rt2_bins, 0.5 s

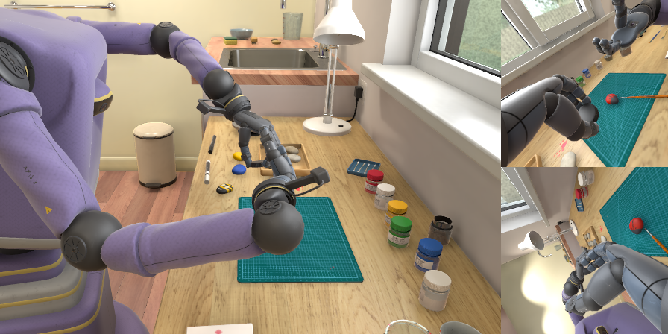R 554 -349 211, -7 81 58, 45 54 -71, 64, tips 17 0 106, 26 80 107, 7 80 107. L 573 -198 114, 2 -32 -95, -75 62 -23, 31, tips 17 -15 106, 26 -61 106, 7 -61 106. Camera 363 -975 471, 22 88 -42, 97 -23 1

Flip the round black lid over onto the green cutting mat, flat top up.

0 127 120 129 128 128 128 56 128 128 128 128 128 128 128 128 128 130 115 80 178 129 122 206 128 128 128 128 128 128 128 128 128
